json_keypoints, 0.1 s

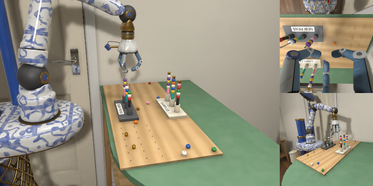R 445 104 157, -1 -1 -100, 50 87 -1, 30, tips 0 -23 133, 20 12 132, -20 11 133. Base. Camera 275 -876 446, 21 90 -37, 97 -22 1
{"arm": {"points": [445.2, 105.4, 277.1, 432.1, 82.3, 157.5, 457.0, 125.7, 156.8], "thumb": [0.0, -23.1, 132.8], "index": [20.0, 11.7, 132.5], "middle": [-19.9, 11.2, 132.6]}, "base": [0.0, 0.0, 0.000]}

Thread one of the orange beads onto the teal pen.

{"arm": {"points": [456.8, 133.4, 238.4, 443.9, 110.9, 118.6, 468.8, 154.2, 118.2], "thumb": [0.0, -22.4, 132.7], "index": [20.2, 11.7, 132.4], "middle": [-19.8, 11.0, 132.6]}, "base": [0.0, -0.1, 0.000]}
